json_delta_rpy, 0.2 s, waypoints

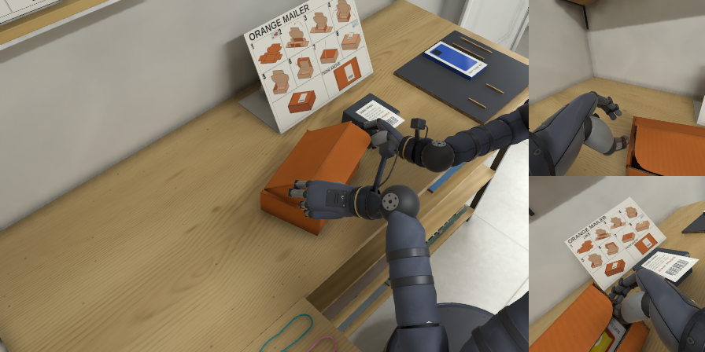R 548 -143 961, 85 36 -37, 39 -92 0, 3, tips 15 38 124, 24 56 126, 6 55 124, -10 42 58, -22 41 53. L 553 117 1033, 46 -43 -78, -85 -48 -24, 38, tips 15 -20 125, 23 -73 125, 7 -73 125, -10 -40 66, -22 -40 60. Base. Camera 348 742 1855, 29 -58 -76, -89 -45 0

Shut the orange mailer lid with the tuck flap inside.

{"right": {"position": {"x": 0.3, "y": 0.7, "z": -1.0}, "rotation": {"roll": -0.1, "pitch": 0.2, "yaw": 0.2}, "grip": 0.00, "thumb": {"thumb_x": -1.2, "thumb_y": 4.9, "thumb_z": -1.5}, "index": {"index_x": -1.1, "index_y": -4.6, "index_z": -2.1}, "middle": {"middle_x": 0.0, "middle_y": -0.2, "middle_z": -0.1}, "ring": {"ring_x": -0.1, "ring_y": 0.0, "ring_z": 0.1}, "little": {"little_x": 0.6, "little_y": 0.5, "little_z": -0.3}}, "left": {"position": {"x": 14.3, "y": -14.0, "z": 11.8}, "rotation": {"roll": 6.4, "pitch": 3.0, "yaw": -5.3}, "thumb": {"thumb_x": 0.1, "thumb_y": -0.1, "thumb_z": 0.0}, "index": {"index_x": -0.1, "index_y": -0.5, "index_z": 0.4}, "middle": {"middle_x": 0.2, "middle_y": -0.7, "middle_z": 0.0}, "ring": {"ring_x": -0.1, "ring_y": 0.0, "ring_z": 0.0}, "little": {"little_x": 0.2, "little_y": 0.0, "little_z": 0.1}}, "base": {"forward": 0.1, "left": -0.1, "turn_left": 0.0}}
